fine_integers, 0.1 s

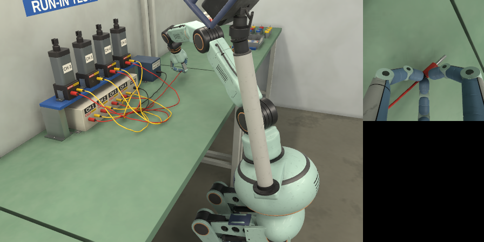R 492 -455 40, -5 -43 -90, -92 -32 20, 9, tips 0 -9 133, 16 9 131, -8 6 133. Base. Camera -189 1077 631, 36 -80 -48, -92 -40 -3
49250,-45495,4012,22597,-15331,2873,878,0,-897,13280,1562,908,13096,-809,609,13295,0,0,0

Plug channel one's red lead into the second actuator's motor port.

49248,-45496,4512,22592,-15328,2861,0,0,-617,13090,1621,940,13131,-517,299,13072,11,1,0
